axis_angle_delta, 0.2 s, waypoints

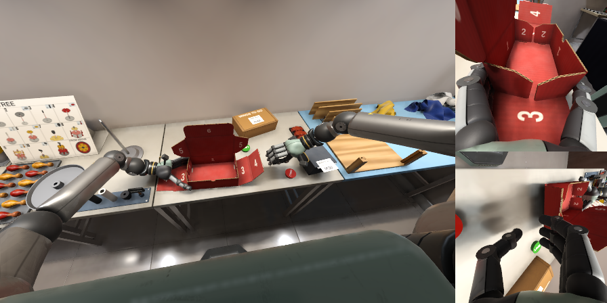R 493 -277 89, 4 71 -71, 3 70 71, 28, tips 0 -24 145, 23 22 146, 0 22 146, -23 21 146. L 519 108 36, -7 -94 -33, -100 6 4, 126, tips 0 81 142, 23 -73 147, 0 -73 146, -23 -74 147. Base. Head -9 52. Camera 130 -12 663, 61 -9 -79, -15 -99 0

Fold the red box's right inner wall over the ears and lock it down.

right position: -0.2 2.4 -1.9; rotation: -0.90 0.22 -0.38 0.1; gripper: 2.0; thumb: 0.0 0.4 0.0; index: 0.0 -0.3 0.0; middle: 0.0 -0.4 0.0; ring: 0.0 -0.4 0.0
left position: -0.4 0.0 0.3; rotation: -0.19 0.92 0.36 1.4; thumb: 0.0 0.1 0.0; index: 0.0 -0.1 0.0; middle: 0.0 0.0 0.1; ring: 0.0 -0.1 0.0
base: 0.0 0.0 0.0
head: 0.1 0.0
